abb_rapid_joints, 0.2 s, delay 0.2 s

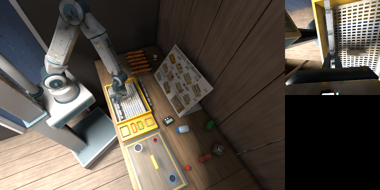R joints 17 33 -37 132 25 37 41, 255 -248 81, -21 13 -97, 88 -40 -24, 11. Torso joints 544. Base. Camera 24 -708 881, 40 38 -83, 69 -73 0
MoveAbsJ [17.1,33.3,-36.7,132.0,24.7,36.9,41.2], vmax, fine, tool0;
g_MoveTo 11.5;
Set_torso [544.3];
Set_base [0.0,0.0,0.0];

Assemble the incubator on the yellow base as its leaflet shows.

MoveAbsJ [18.7,34.3,-35.5,131.7,25.9,35.7,39.9], vmax, fine, tool0;
g_MoveTo 0.5;
